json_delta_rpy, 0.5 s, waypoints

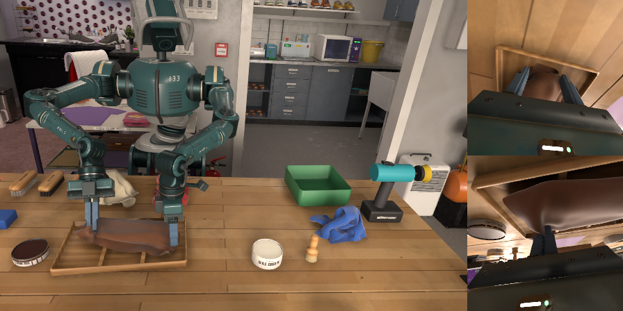R 658 -88 58, 58 11 -81, -20 98 -1, 3. L 640 120 25, 8 1 -100, 98 17 8, 62. Base. Camera 1351 229 604, -90 5 -43, 3 100 6

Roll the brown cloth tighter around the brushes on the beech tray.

{"right": {"position": {"x": 0.1, "y": -0.1, "z": 0.3}, "grip": 0.00}, "left": {"position": {"x": 1.3, "y": -0.3, "z": 0.8}, "grip": 0.51}, "base": {"forward": 0.0, "left": 0.1, "turn_left": 0.0}}
